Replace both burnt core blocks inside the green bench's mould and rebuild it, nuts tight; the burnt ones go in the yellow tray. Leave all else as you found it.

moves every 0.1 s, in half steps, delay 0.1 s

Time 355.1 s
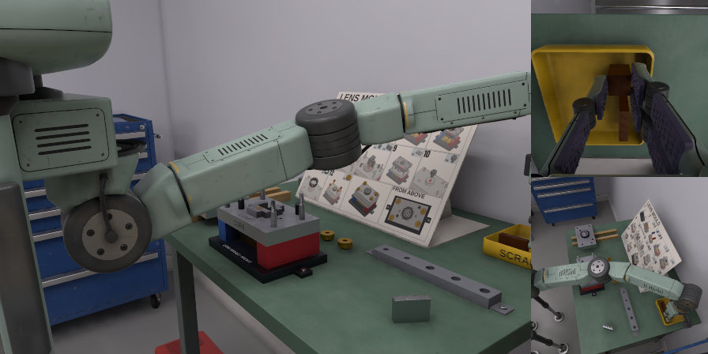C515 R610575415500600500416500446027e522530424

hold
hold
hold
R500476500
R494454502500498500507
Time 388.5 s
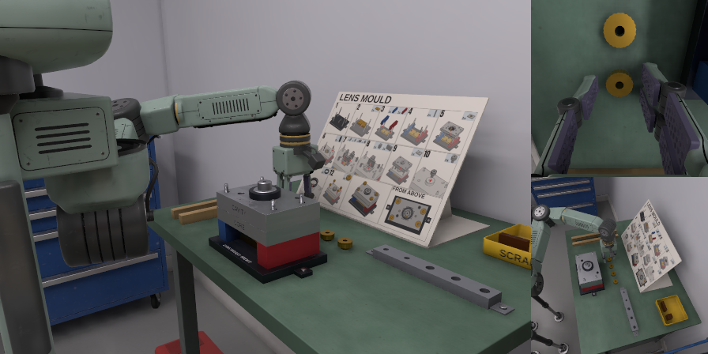C515 R511581475500600500416500446044e421530479

hold
hold
R500498500500500500477
hold
R500500500
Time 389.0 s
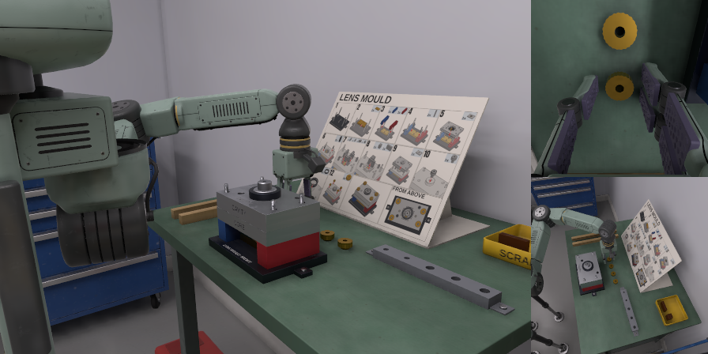C515 R511582475500600500416500446043e421531479

hold
hold
hold
hold
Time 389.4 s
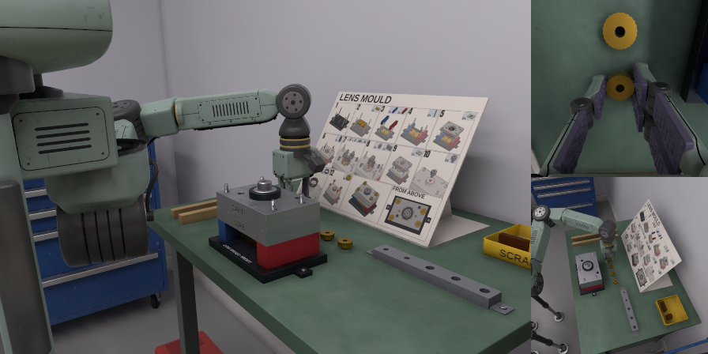C515 R511582475500600500416500446026e421531479

hold
R500500500500500500492
hold
hold
hold
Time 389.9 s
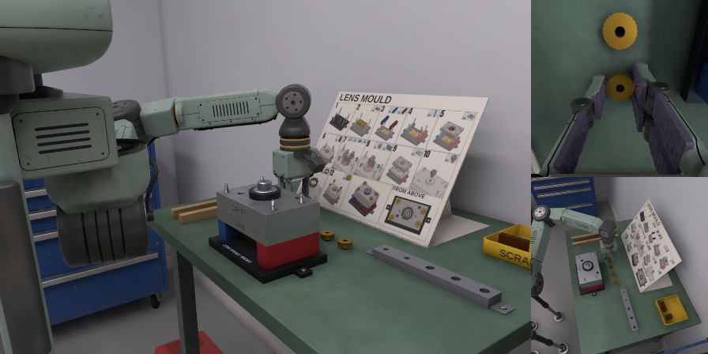C515 R511582475500600500416500446026e421531479

hold
R500480500500496500500
R498458498500484500500
R494440494500452500500
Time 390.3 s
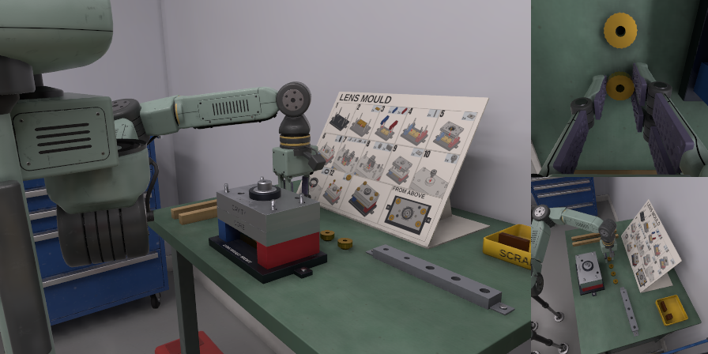C515 R511577475500600500418500442026e421528478

R489434493500418500500
R485430491500398500500
R485432489500394500500e488452477
R485432489500392500500e490458477
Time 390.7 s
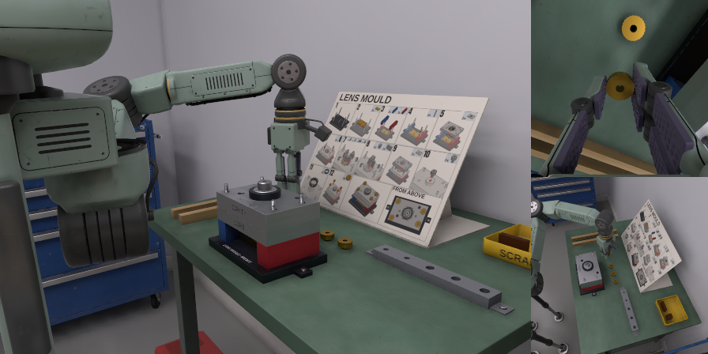C515 R508563473500600500472500404026e419517473

R485436487500392500500e493470482
R481440485500392502500e491482489
R477446482500390502500e490498497
R470458478500392500500e483498493
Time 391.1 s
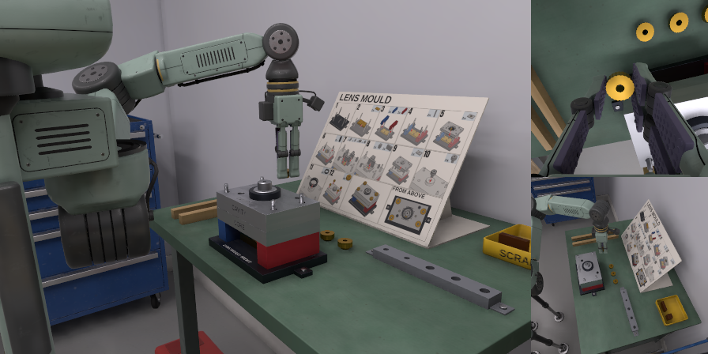C515 R504551470500600500548500412026e417512470

R464466475500390500500e475502494
R458476469500390502500e467502490
R451486465498388502500e463510493
R447494462498390500500e457514489
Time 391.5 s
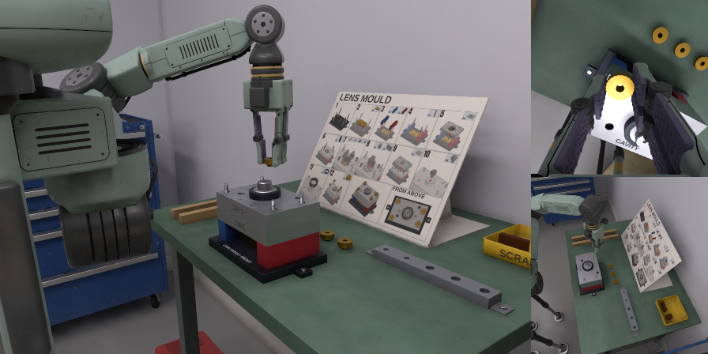C515 R495545463500600501596500472026e410513469

R445498458498388500500e451510484
R445500458500392502500e452506479
R445500458498392502500e450504476
R447502462498394500500e448500470
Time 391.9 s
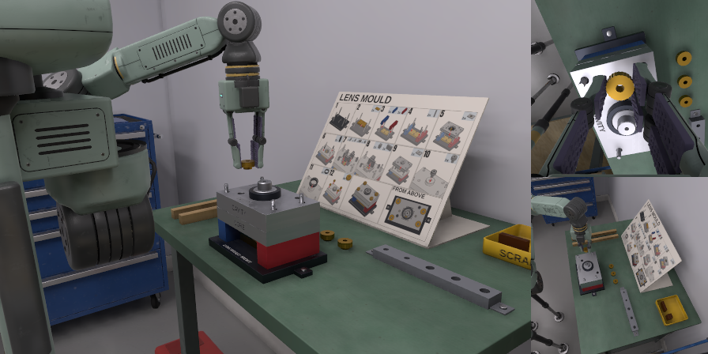C515 R484545455500600501587499549026e399515464

R451506465498400500500e449496466
R468516476498428502500e466496474
R485524489498458502500e483508493
R498518498500482500500e498514506
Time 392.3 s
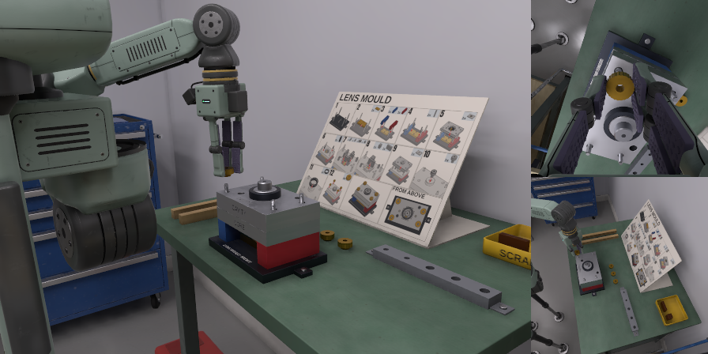C515 R477548450500600500550500587026e391515459

R500508500500494500500e500510506
R500500500e502498500
hold
hold
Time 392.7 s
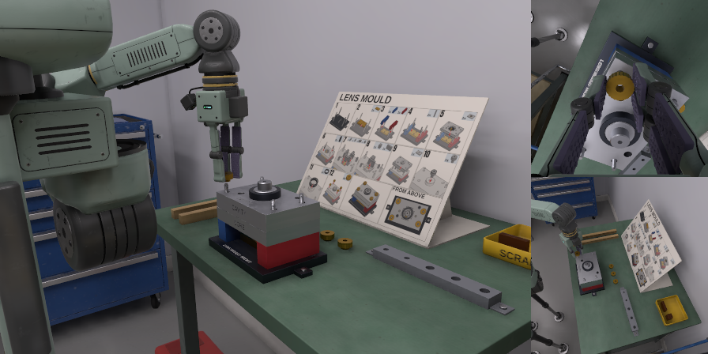C515 R477549450500600500548500588026e392516460

R500504500500496500500
R500506500500490500500
R500508500
R500510500500496500500
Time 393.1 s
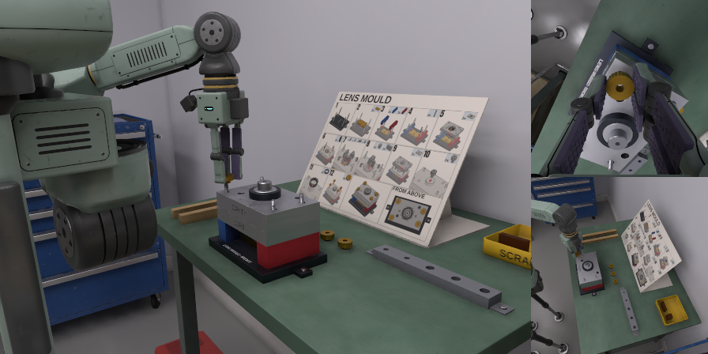C515 R477550450500600500544500590026e391515459

R500510500
R500510500
R500510500e496498494
R500508500e493490488
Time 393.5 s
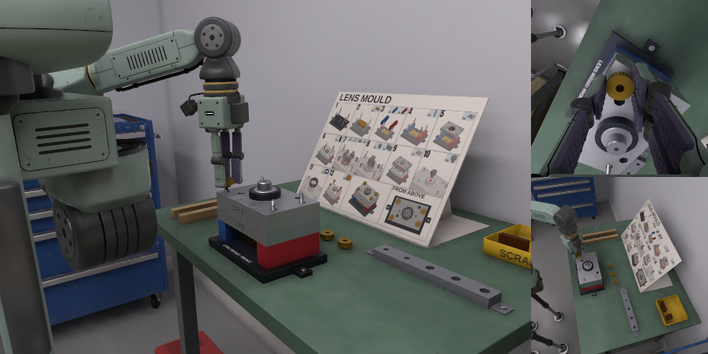C515 R477552450500600500543500590026e390516459

R500504500
hold
hold
hold
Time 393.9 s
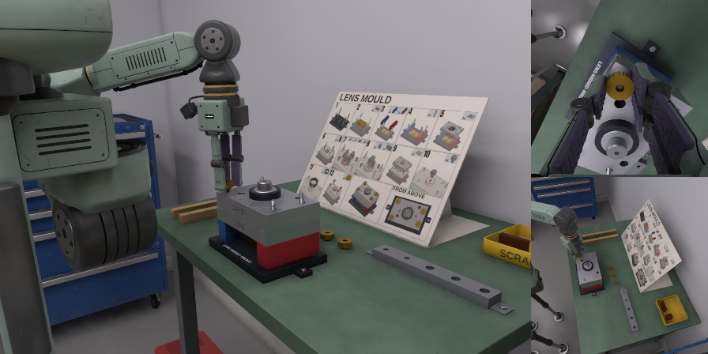C515 R477553450499600500543500590026e390515458

R502500500500550498500e503510508
R502500500500600498500
R502500500500620498500e516538531
R502500500500624500500e511524519
